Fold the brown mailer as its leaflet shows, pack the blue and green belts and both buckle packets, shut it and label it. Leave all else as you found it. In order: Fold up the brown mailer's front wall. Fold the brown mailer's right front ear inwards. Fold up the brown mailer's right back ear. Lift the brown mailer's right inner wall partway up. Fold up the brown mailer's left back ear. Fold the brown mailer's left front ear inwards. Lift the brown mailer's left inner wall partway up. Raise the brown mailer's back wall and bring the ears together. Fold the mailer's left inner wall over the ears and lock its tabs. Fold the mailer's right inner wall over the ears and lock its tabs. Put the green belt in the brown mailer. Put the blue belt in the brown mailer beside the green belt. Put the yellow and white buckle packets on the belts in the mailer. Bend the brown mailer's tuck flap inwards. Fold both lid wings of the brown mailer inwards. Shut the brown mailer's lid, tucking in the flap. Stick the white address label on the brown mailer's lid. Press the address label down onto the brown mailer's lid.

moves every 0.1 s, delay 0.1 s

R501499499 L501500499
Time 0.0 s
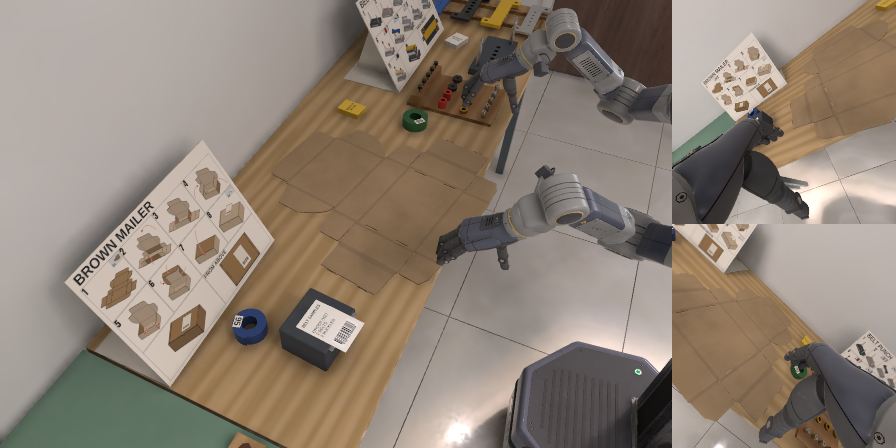C547 R589705541500600500405500531096t515488623i521606624m504606625r487607622l472604602e670705545 L563713431500600500595500469096t515512623i521394624m504394625r487393622l472396602e641710443

B504501495
B514505482
L499500499 B526509464
B537512449
R496501499 B545514441
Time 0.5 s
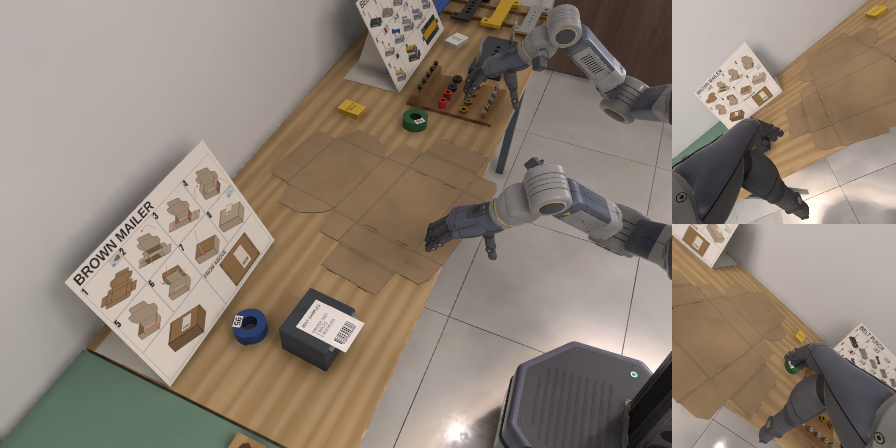C547 R591704548500600500408500538096t515488623i521606624m504606625r487607622l472604602e671705546 L556712440500600500592500461096t515512623i521394624m504394625r487393622l472396602e635710445

B547515438
B545514440
B538512448
B528509461
B516505478
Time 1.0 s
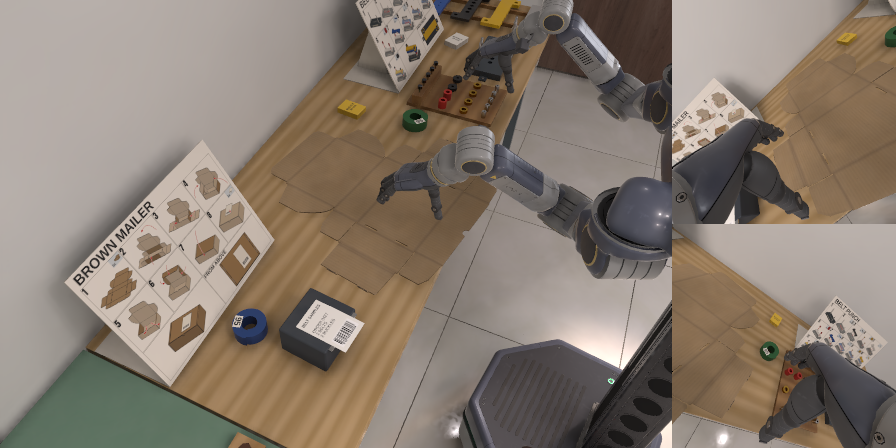C547 R593705568500600499418501557096t515488623i521606624m504606625r487607622l472604602e673705548 L536713471500600500582500442096t515512623i521394624m504394625r487393622l472396602e616710458

hold
hold
hold
hold
hold
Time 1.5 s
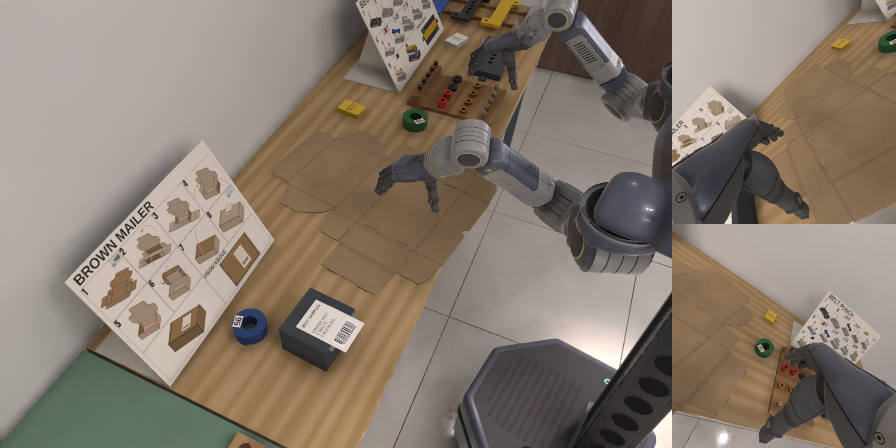C547 R595704570500600500419500559096t515488623i521606624m504606625r487607622l472604602e673705548 L536712474500600500580500440096t515512623i521394624m504394625r487393622l472396602e613710460

hold
hold
hold
R501499498
R500503499e499504500 L500504499e499504500
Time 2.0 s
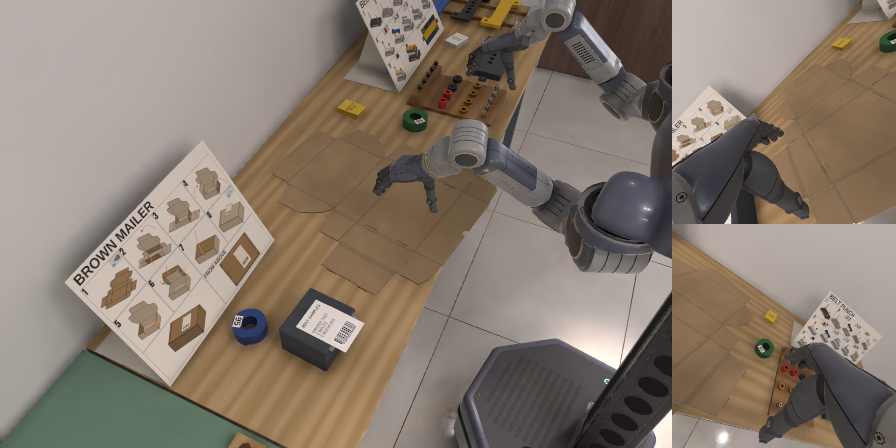C547 R595705570500600500419500559096t515488623i521606624m504606625r487607622l472604602e673705548 L535713474500600500580500440096t515512623i521394624m504394625r487393622l472396602e613710460

R500510499e499510500 L500510499e499510500
R500513499e499513501 L500513499e499513501
R500510499e499510501 L500510499e499511501
L500504498
hold
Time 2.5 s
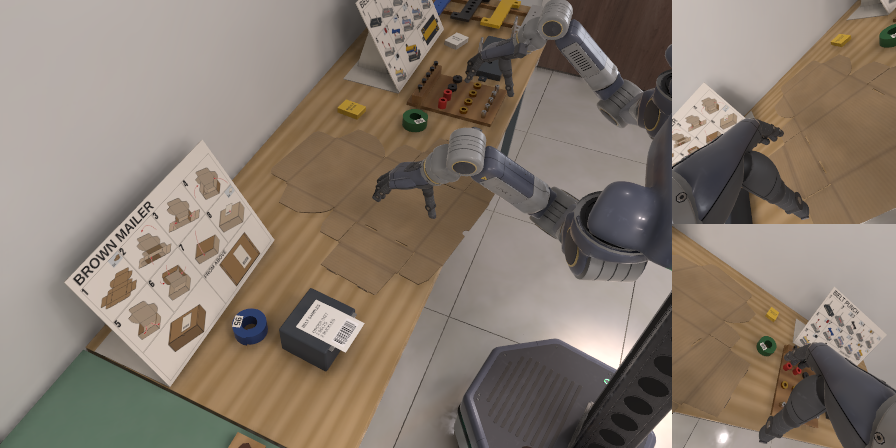C547 R594710571500600499419500559096t515488623i521606624m504606625r487607622l472604602e673710549 L535718474500600500580500440096t515512623i521394624m504394625r487393622l472396602e612715461

hold
hold
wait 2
Li499500500m500510500r500504501
Li497500500m500534493r500524499l501512505
Li495500500m501555471r501558481l504543504
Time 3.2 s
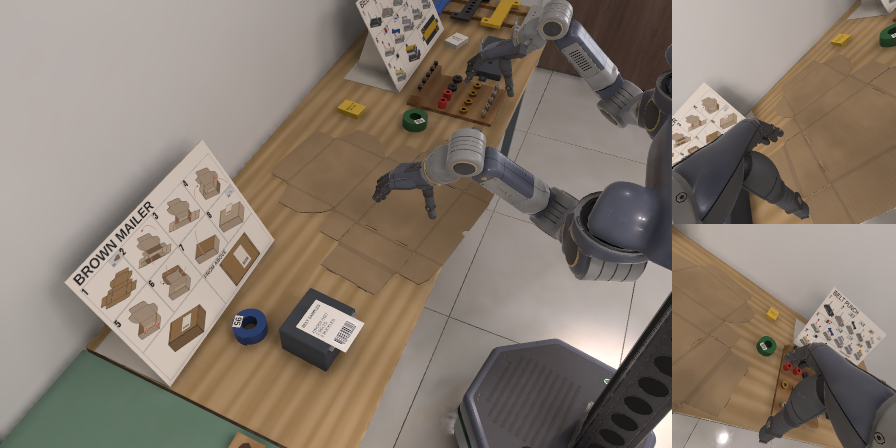C547 R594710570500600500419500559096t515488623i521606624m504606625r487607622l472604602e673710548 L535718474500600500580500440096t515512623i520394624m504407625r487401622l472398604e612715460

Li495500500m502550457r502560455l507563481
Lm502528461r503539449l506551456
Lm501508479l503523456
Lm501503492r501501488
Lm500500495r500500497l500499494
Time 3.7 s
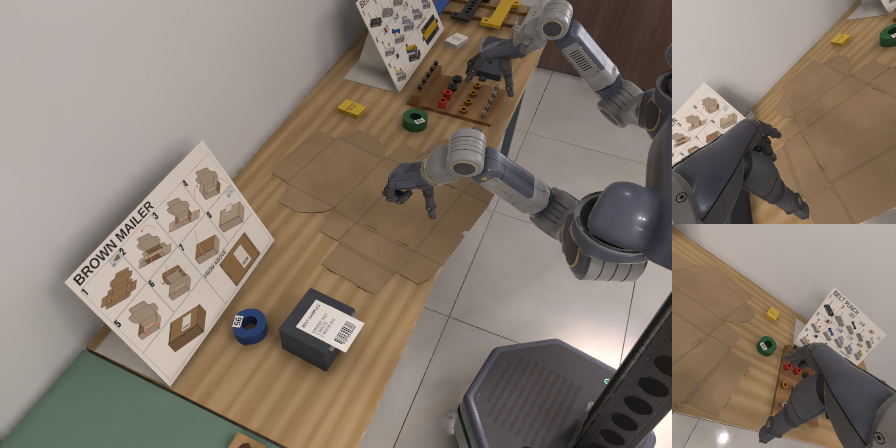C547 R594710570500600500419500559096t515488623i521606624m504606625r487607622l472604602e673710548 L535718474500600500580500440072t515512623i515395624m506457578r490460570l479462563e612715460

Lm500500496r500499496l500499497
hold
Ri499500500m500490500r500497501 Lr500500498
Ri497500500m500466493r500476499l501488505
Ri495500500m501445471r501442481l505457504
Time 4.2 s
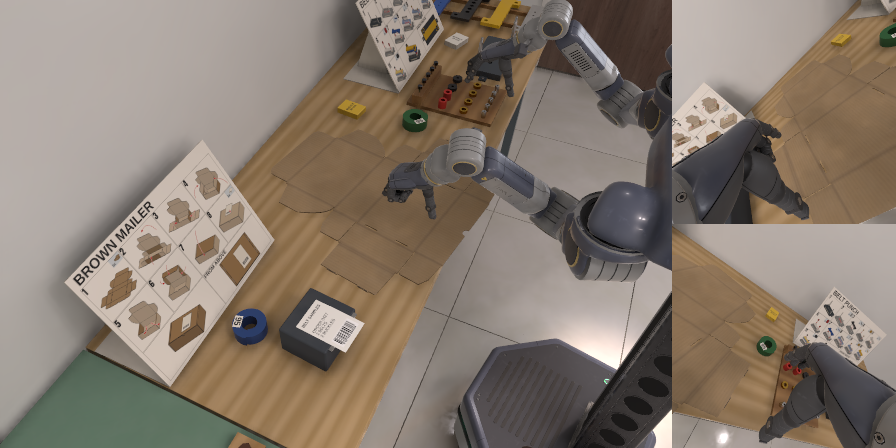C547 R594710570500600500419500559096t515488623i520606624m504593625r487600623l472602604e673710548 L535718474500600500580500440072t515512623i515395624m506456575r490460566l478461560e612715460

Ri495500500m502450457r502440455l507437481
Rm502472461r502461450l505449456
Rm501492479l503477458
Rm501497492r501499488
Rm500500495l500501491
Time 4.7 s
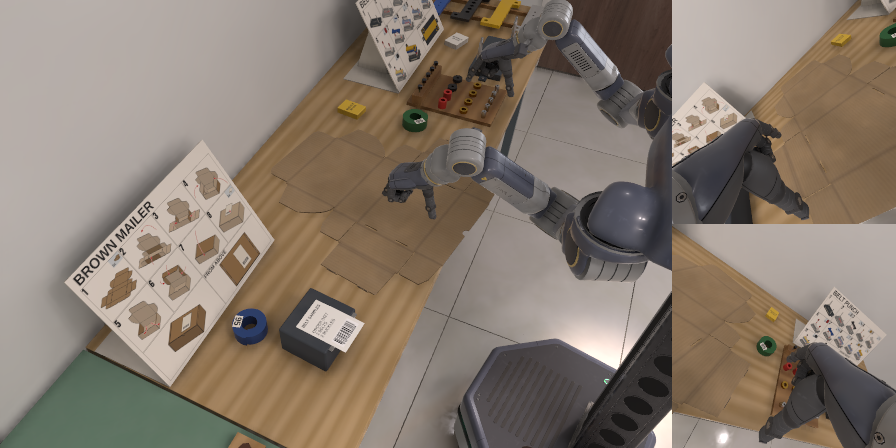C547 R594710570500600500419500559072t515488623i515605624m506544579r490540571l479538565e673710548 L535718474500600500580500440072t515512623i515395624m506457575r490460566l478461560e612715460

Rm500500496r501500498l500501496
Rr500500498l500501497
Rr500500496 L499498500
L497495502501501502500
L495491505503501503500e494501500
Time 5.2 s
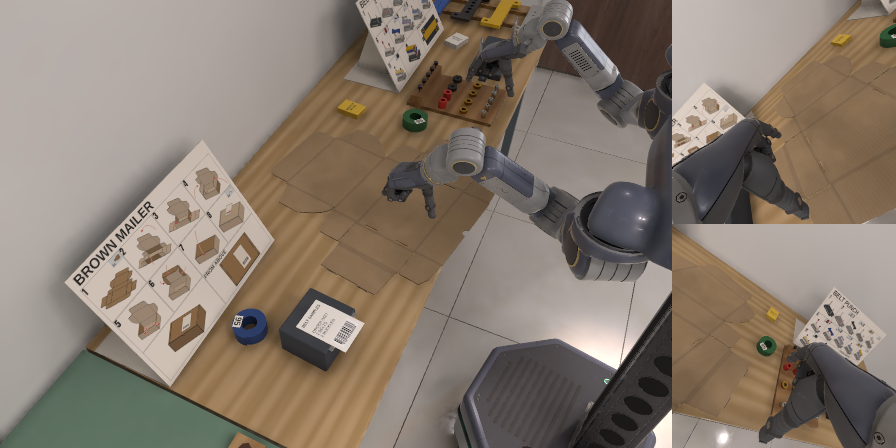C547 R594710570500600500419500559072t515488623i515605624m506544575r490540567l478539560e673710548 L535717474500600500580500440072t515512623i515395624m506457575r490460566l478461560e612715461

L492487507504501505500e490503499
R500499498 L490483510504502506500e487503499
L488479513505504507500e484502499
L488475515506504509500e481503498
L488472516506505510500e479504497
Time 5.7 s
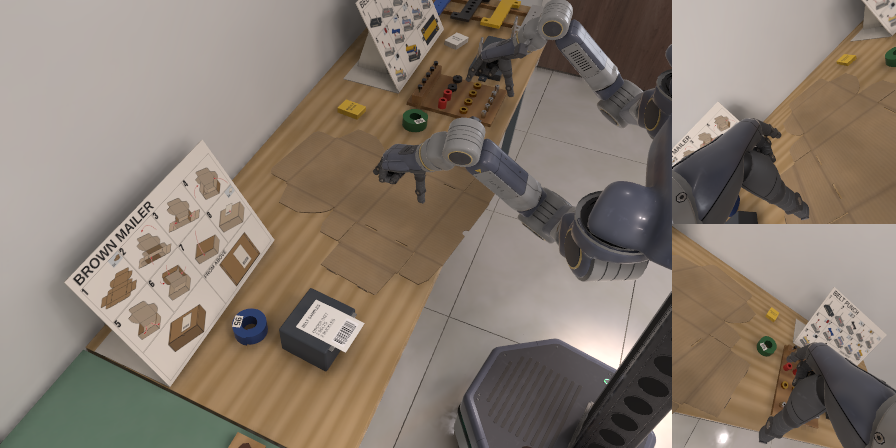C547 R594710570500600499419500559072t515488623i515605624m506544575r490540566l478539560e673710548 L529708481489599508576514437072t515512623i515395624m506457575r490460566l478461560e606716461

L488470518506506510500e476503497
L489469520506506511500e474504495
L492470521506507511500e473505492
L495472521505509511500e471505490
L497475522503510511500e470505488
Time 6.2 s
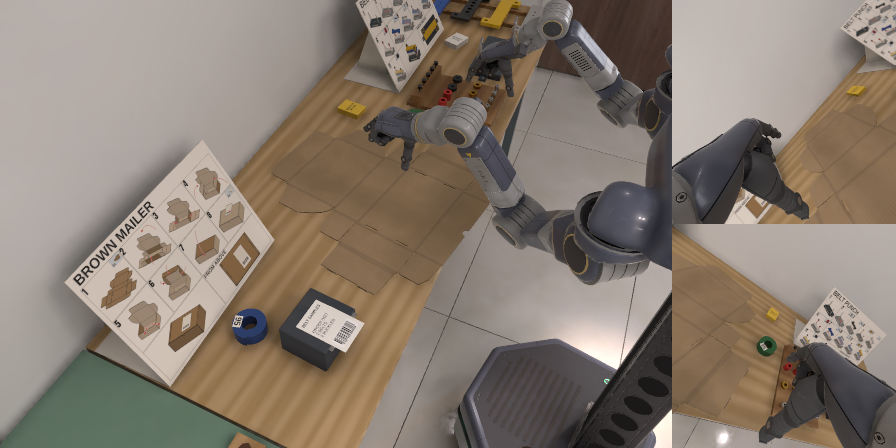C547 R594710570500600500419500559072t515488623i515605624m506544575r490540566l478539560e673710548 L523692493471594520563535431072t515512623i515395624m506457575r490460566l478461560e593717458

L500480523502510510500e469504486
L503486523500511509500e469504483
L505493522499512507500e469504481
L507500522498513506500e469503479
L509507521496513505500e470502478
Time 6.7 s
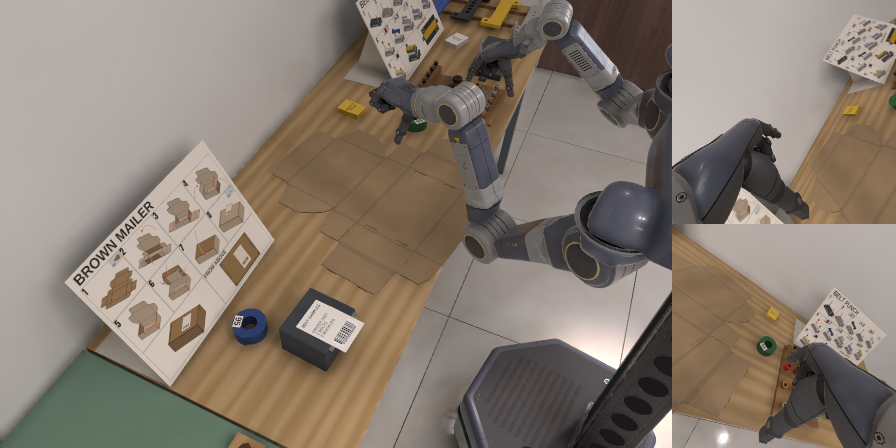C547 R594710570500600500419500559072t515488623i515605624m506544575r490540566l478539560e673710548 L524684508461588528538543418072t515512623i515395624m506457575r490460566l478461560e572720448

L512512521494514503500e471499478
L514516520493516502500e471497477
L515520517493517501500e472496476
L515524514492518500500e474494476
L515527511492518499500e475492476
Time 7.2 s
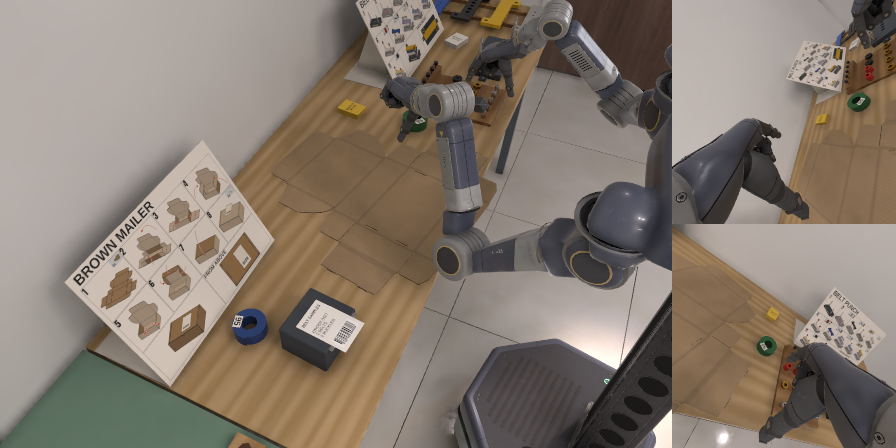C547 R594710570500600499419500559072t515488623i515605624m506544575r490540566l478539560e673710548 L532695519466590526510531405072t515512623i515395624m506457575r490460566l478461560e557718436

L514530506492517498500e476490475
L511532501491515496500e478489476
L508533496491512495500e480489477
L506533492491510493500e482489477
L503533488492508492500e485490477
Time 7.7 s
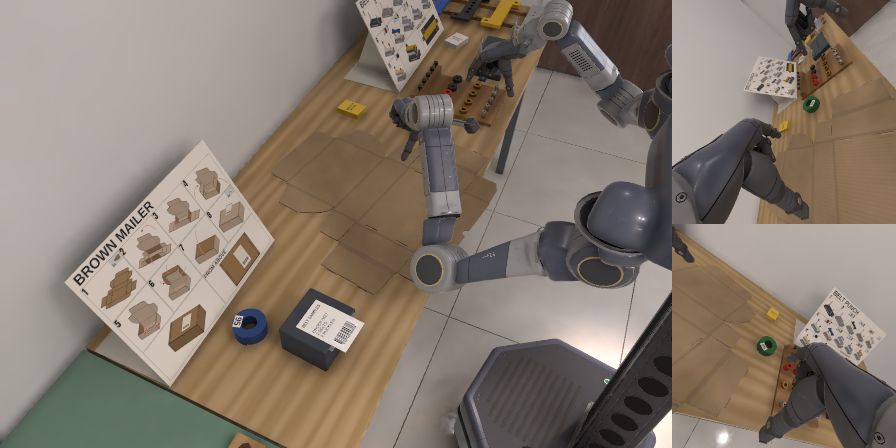C547 R594710570500600500419500559072t515488623i515605624m506544575r490540566l478539560e673710548 L538714519479596516487513402072t515512623i515395624m506457575r490460566l478461560e545712422

L501531486493506492500e487491478
L500529484493504492500e489491480
L499525484494503493500e491491483
L498522485495502493500e493493485
L498519486495501494500e494494488
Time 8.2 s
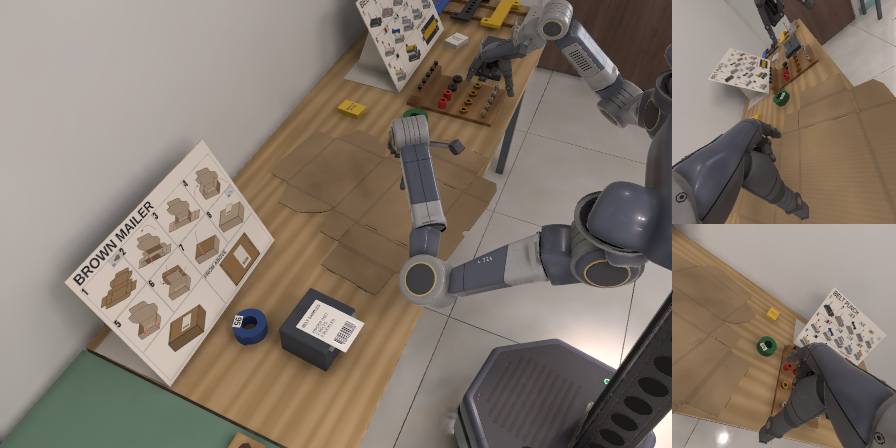C547 R594710570500600500419500559072t515488623i515605624m506544575r490540566l478539560e673710548 L538730510494600505480503402072t515512623i515395624m506457575r490460566l478461560e539708411

L498514488496500495500e496495491
L498510491498500496500e497496493
L499506494499500498500e498498495
L501502496499500499500
hold
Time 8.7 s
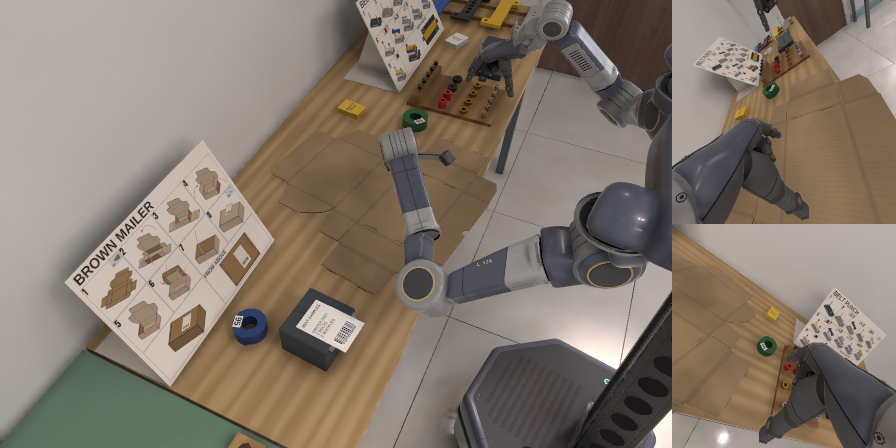C547 R594710570500600500419500559072t515488623i515605624m506544575r490540566l478539560e673710548 L537735506500600500480500402072t515512623i515395624m506457575r490460566l478461560e537706407

L500499499
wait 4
L501499498
hold
hold
hold
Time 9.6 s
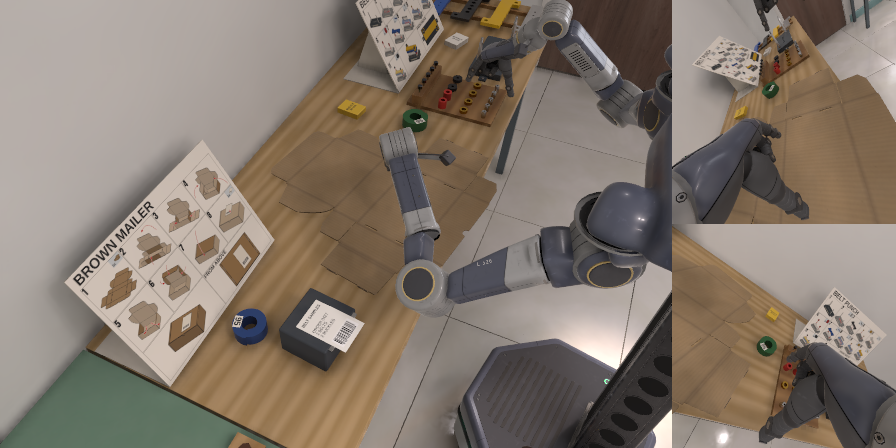C547 R594710570500600500419500559072t515488623i515605624m506544575r490540566l478539560e673710549 L537735506500600500480500402072t515512623i515395624m506457575r490460566l478461560e537706407

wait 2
R498504487500498501500t500505502i500489502 L501511499
R496510473501497502500t500512501i500483498 L501522499
R493517459502495502500t500511501i500484497 L500527499
R491521449502493503500t500511499i500488488 L500528499
R490523444502493504500t500509495i501488485e499525478 L500527499
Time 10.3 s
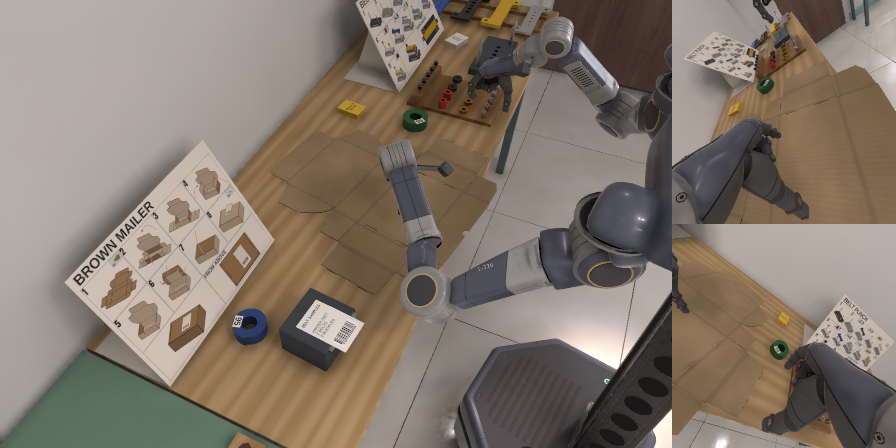C547 R591717554496600502415496553050t515500624i515586620m506544575r490540566l478539560e673719542 L537746506500600500480500402072t515512623i515395624m506457575r490460566l478461560e541712406

R490524442502493504500t500512488e500524476 L501524499
R490525441501492503500t500512484i500497494e498524474 L501518499
R489525441501492503500t500508488i500499498e497524472 L500513499
R489525441502493504500t500508497i501492497m500500498r500501499l500500499e497523470 L500510499
R490525441502493504500t500500499i500499500m500500499r500501500e499521469 L500508499
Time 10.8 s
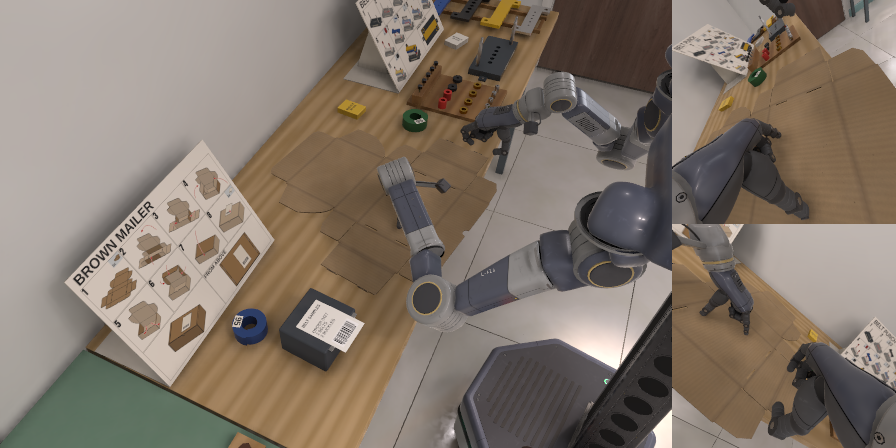C547 R585729525490599504410489541030t516515609i516577608m506544575r490540566l478539560e672730530 L537756506500600500480500402072t515512623i515395624m506457575r490460566l478461560e543715406

R490524441502492504500t501505498i501495499r500500499e501518469 L501505499
R490525443502492504500t500500497i499504501m500500501r500500501e502514472
R490528452501494503500t500500498e504510480 L501504499500499500500
R490529463501495502500e505504490
R492528478e506500500
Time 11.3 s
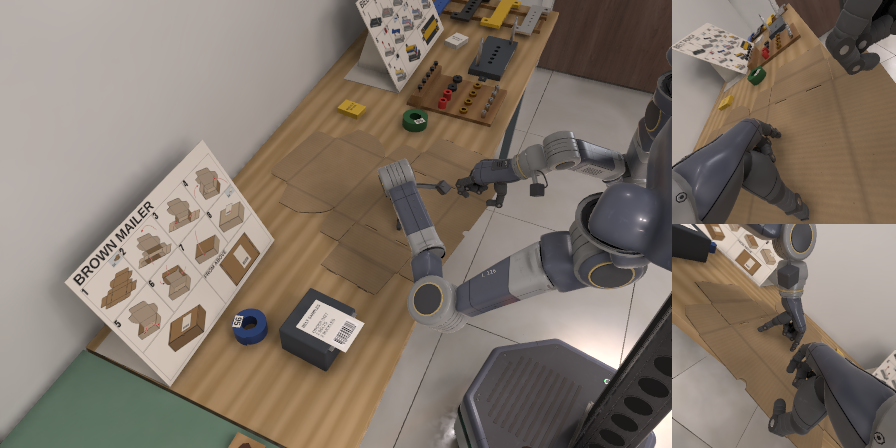C547 R578746494482598506406481528027t516518607i516576607m506544574r490540566l478539559e673739514 L538756506500600500481500402073t514513623i515394624m506457575r490460566l478461560e544716406

R495525491e506497505 Lt501498501
R498515498e505498505
Re502499502
hold
hold
hold
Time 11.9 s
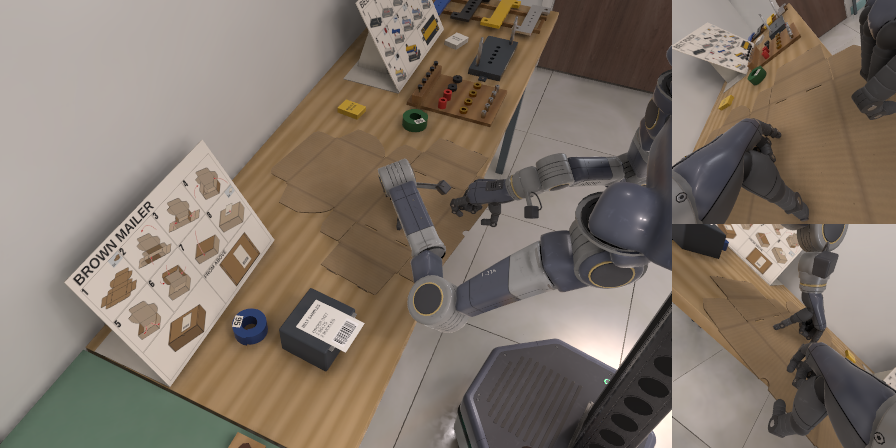C547 R577752492482598506406481528027t516518607i516576607m506544574r490540566l478539559e675738516 L538756506500600500481500402073t514513623i515394624m506457575r490460566l478461560e544716406

Lt502497501
R500498500
hold
Li501501500
Li501502500
Li500503501
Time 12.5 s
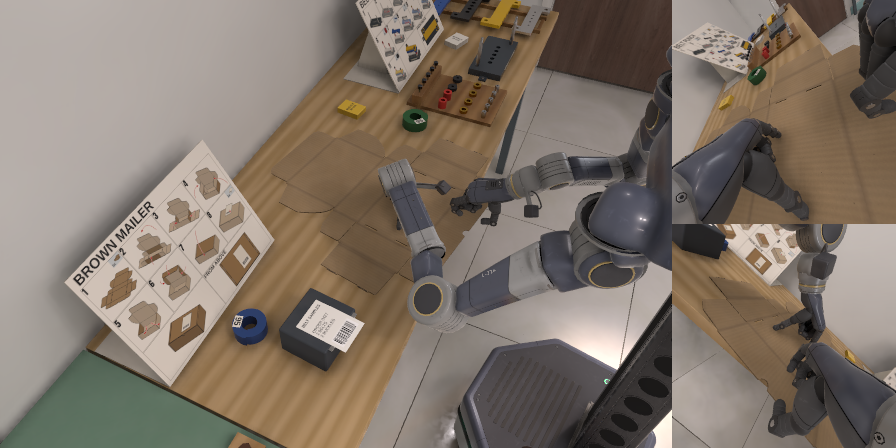C547 R577752492482598506406481528027t516518607i516576607m506544574r490540566l478539559e674739515 L537756506500600500481500402072t515513623i516394623m506457575r490460566l478461560e544716406

Lt502497501i500504501
Li500506502
Lt503497501i500507502
Li500508502
Lt503496501i500509503
Li500510503
Lt502496501i500511503
Lt500497500
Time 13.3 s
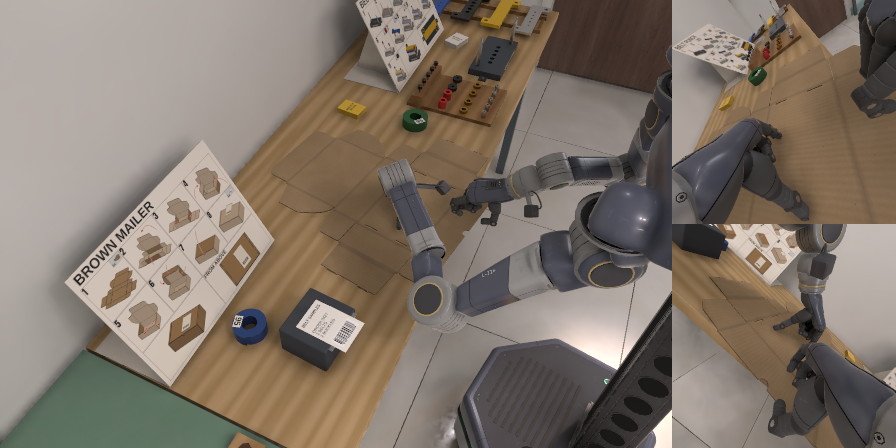C547 R577752492482598506406481528027t516518607i516576607m506544574r490540566l478539559e674739515 L537756506500600501481501402071t515513622i516397625m506457575r490460566l478461560e544716406

Lt503498500
L501505498499500500500t499498500i500510502
Lt499499500
Lt503499500i500510502
hold
Lt502497501i500511502
Lt503497501
Lt502497501
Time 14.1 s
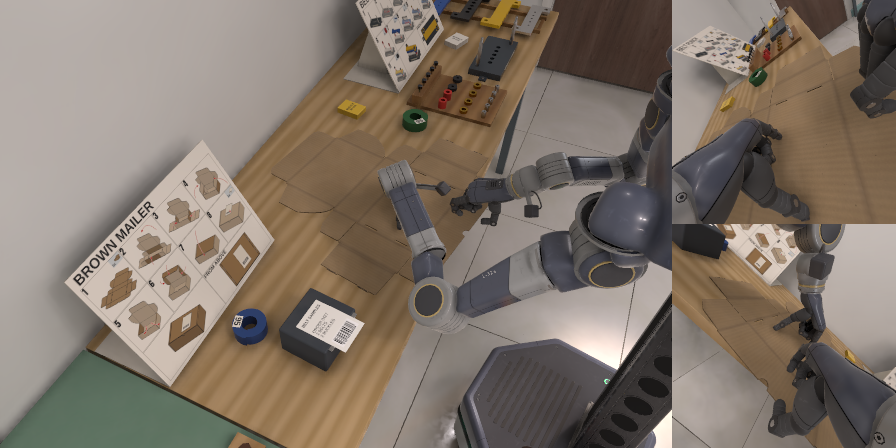C547 R577752492482598506406481528027t516518607i516576607m506544574r490540566l478539559e674739515 L538756506500600502481502402071t516513621i515398625m506457575r490460566l478461560e544716405

Lt499497501
Lt498496501
Lt502497502
hold
Lt501496502
Lt498496501i501510502
Lt502496501
hold
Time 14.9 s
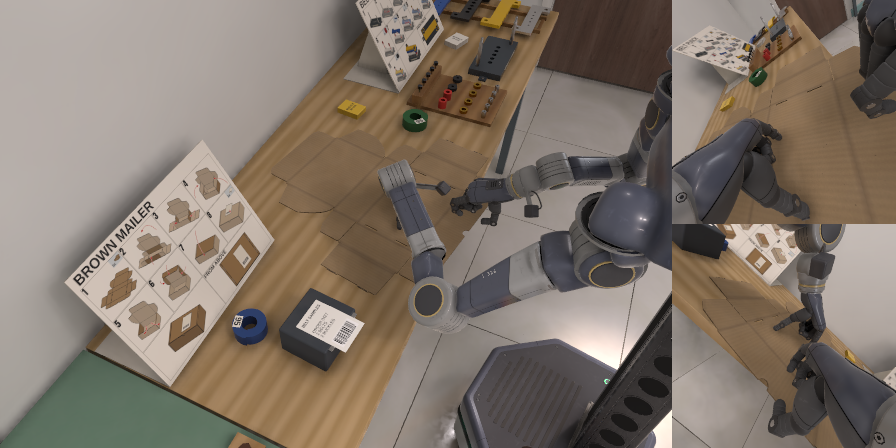C547 R577752492482598506406481528027t516518607i516576607m506544574r490540566l478539559e674739515 L538756506500600502481502402070t516513622i515399625m506457575r490460566l478461560e544716406

Lt499496501
Lt502496502
hold
Lt499495502
Lt500495501
Lt502496501
Lt503496501
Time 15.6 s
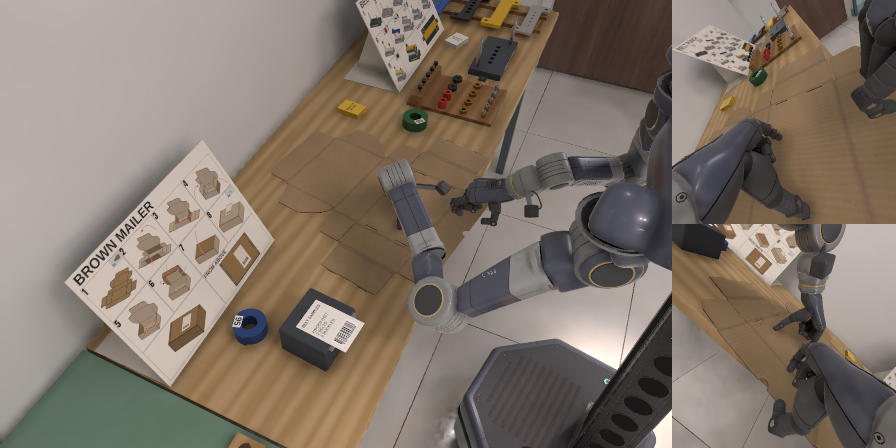C547 R577752492482598506406481528027t516518607i516576607m506544574r490540566l478539559e674739515 L537756506500600501481501402070t516513622i515399625m506457575r490460566l478461560e544716406

Li501509502
Lt502496501
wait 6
R497508499 L501511498t501496500
R494516499499499499500 L501515498
R494517500 L502519498t502496500
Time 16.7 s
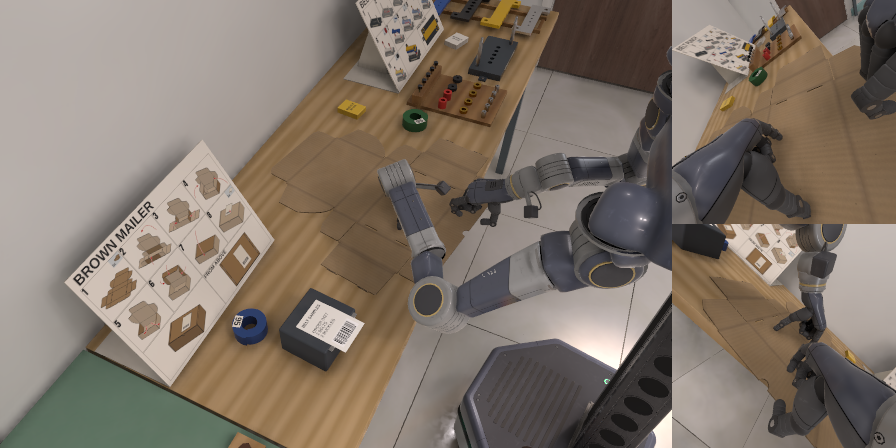C547 R576754492482598505406481527028t516518607i516576607m506544574r490540566l478539559e674738516 L537756506500600501481501402070t517513622i516400625m506457575r490460566l478461560e544716406

R495514502 L501522498t502495501
R495509504 L501523497t504495501
R493504505 Lt503495501
R492501505 L502523496t502494501
R493500505 L503523496
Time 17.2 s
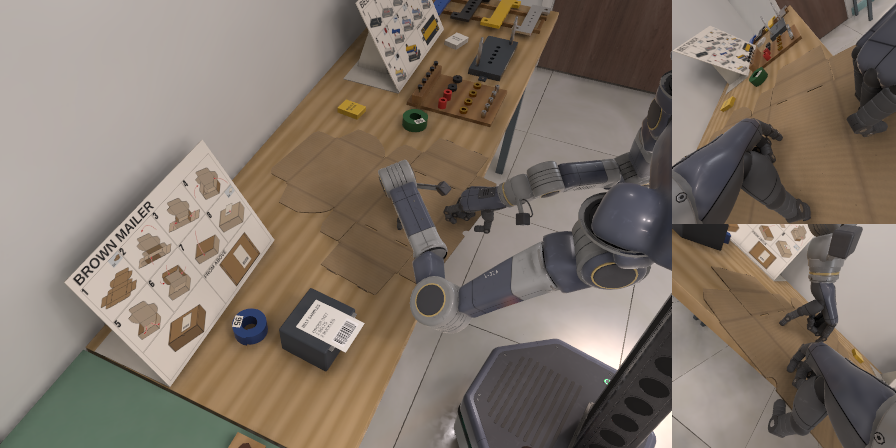C547 R573759493483598505405482527028t516518607i516576607m506544574r490540566l478539559e674738516 L537756506499600502481502402070t517514622i515400625m506457575r490460566l478461560e544716406

R495498504 L503523496
hold
R498498502
R498497502 Lt503495501
R498496502 L503523496
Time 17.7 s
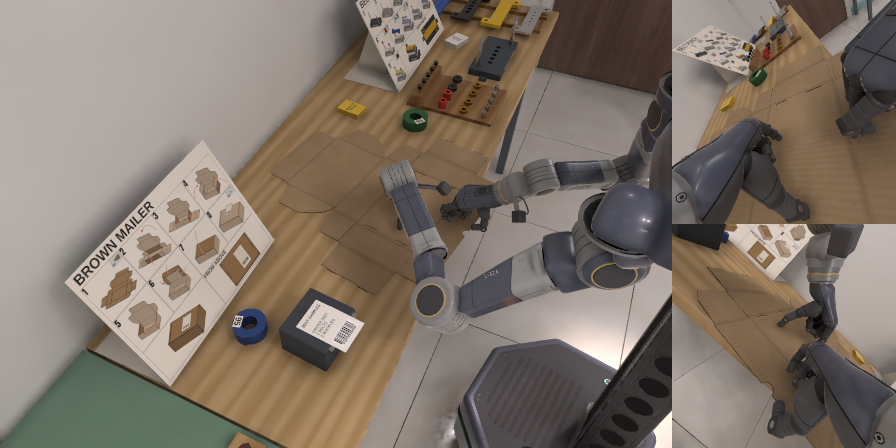C547 R572758494483598505405482527029t517516607i516576607m506544574r490540566l478539559e673739515 L538756506499600502481501402070t516513622i514400625m506457575r490460566l478461560e544716406

R497496503t499502499
R497495503
R497493503 L503523496i503509502
R495492504t498503498e494504494
R495492504 L503523495e504506495
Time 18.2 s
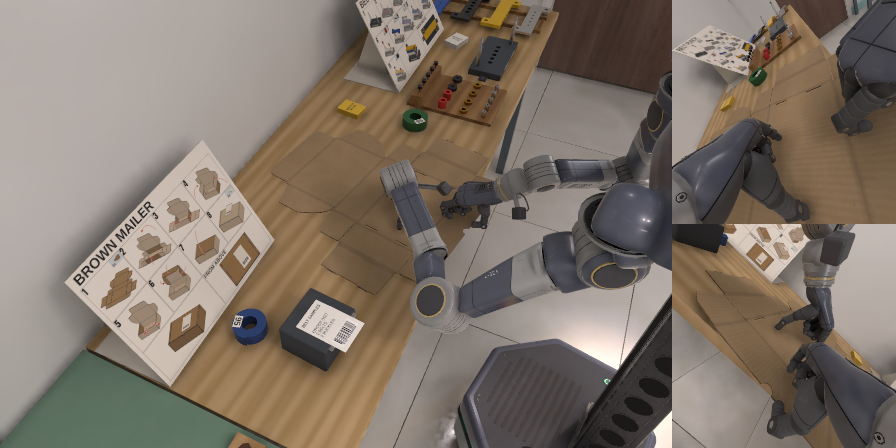C547 R571756494483598504405482527029t517516607i516576607m506544574r490540566l478539559e672740514 L538756506499600501481501402070t515513622i514400625m506457575r490460566l478461560e544716406

R494490505t498504497
R493489506 Li504510503
R492488507t498505497
R490488508 L502523497
R489488509t497505497 Li505510502
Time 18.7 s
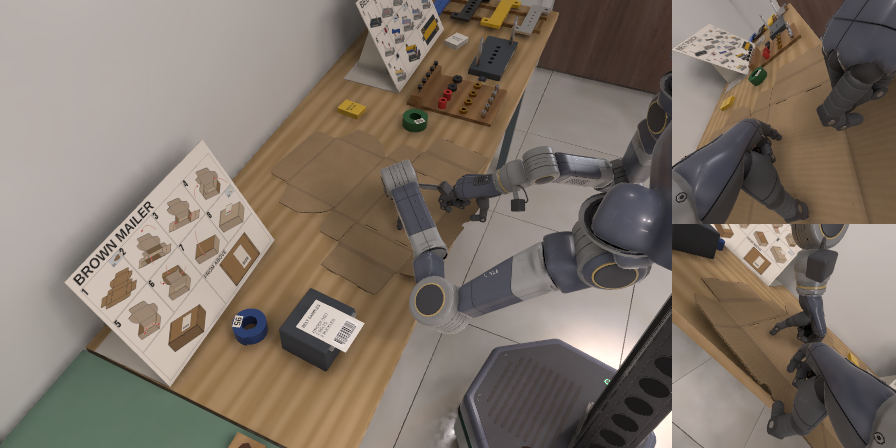C547 R570750495483598504405482527029t517516607i516576607m506544574r490540566l478539559e666740514 L538756506498600501482501402070t515512622i514399625m506457575r490460566l478461560e543715406

R488489510t497505497
R487492510 L502523498
R489494509 L501522498i504510503
R504495505 L501521498i504510503
R520497501 L501520498
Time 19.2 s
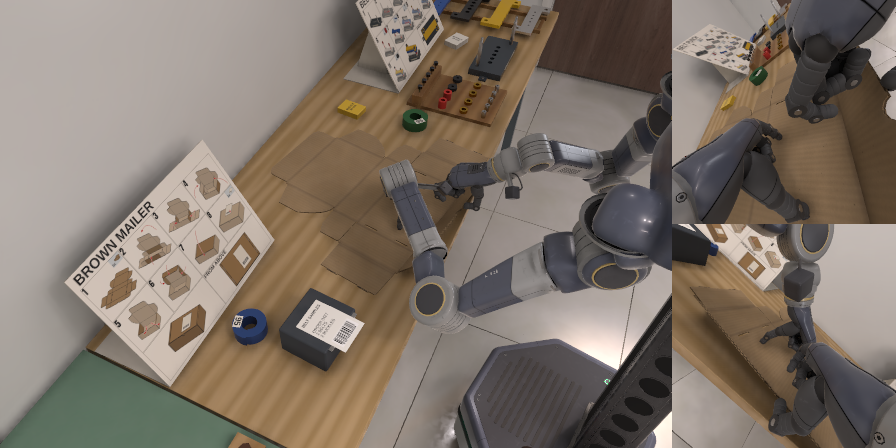C547 R566744498483598505405482527025t516520605i516576607m506544574r490540566l478539559e662738517 L537756506499600501482501402070t517513622i516399625m506457575r490460566l478461560e543715406

R525506501t498500499e530508483 L502519498
R522518501t501497501e533499500
R520524503t502496502e533487520 L502518498t500495501i501509502
R519526508500500499500e533481526
R517526515
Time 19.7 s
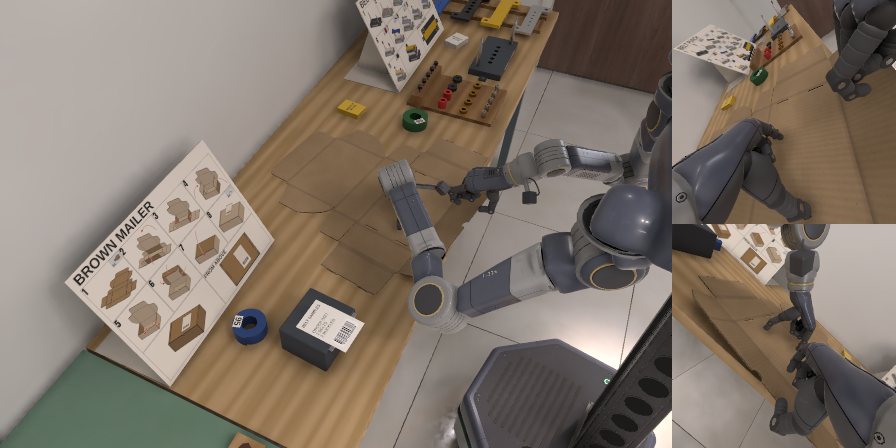C547 R578751499482598505405482527027t516518606i516576607m506544574r490540566l478539559e680736520 L537756506500600502482501402070t518513622i517400625m506457575r490460566l478461560e543715406

R510521517 Lt499495501i500509502
R498511513 L502518497
R489503510
R486500509
R488496508 Lt499495501
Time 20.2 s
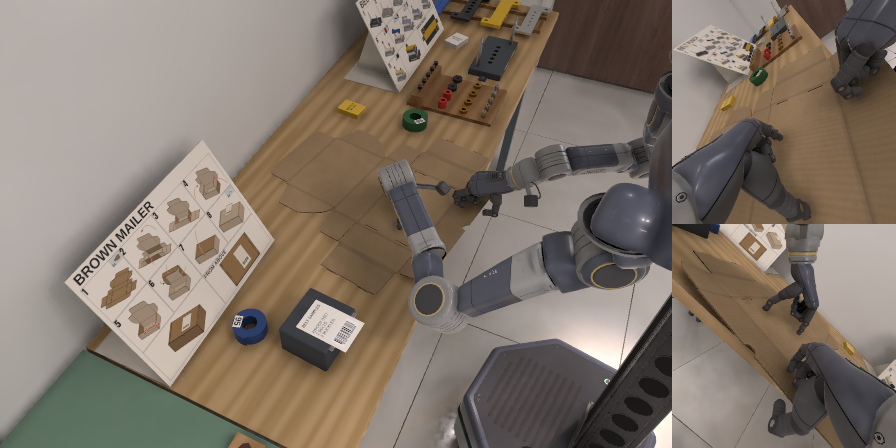C547 R579758506483598505405482527028t516518607i516577607m506544574r490540566l478539559e683733524 L537756506500600502481501402070t517513622i516400625m506457575r490460566l478461560e543715406

R492489505 Li500509502
R493484505
R491481506
R488481509
R485482511 Li501508501
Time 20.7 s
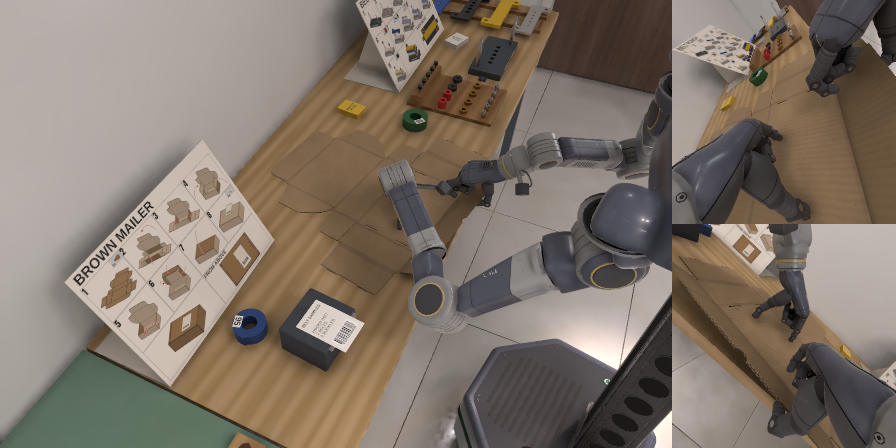C547 R575751509483598505405483527028t517517607i516577607m506544574r490540566l478539559e676733525 L537756506500600502481501402070t517513622i515400625m506457575r490460566l478461560e543715406

R482485513t499501499
R480489514 Li501507501
R479494515t498502498 Lt499495501i501508502
R478498516 Li501509502
R478502516t498503498
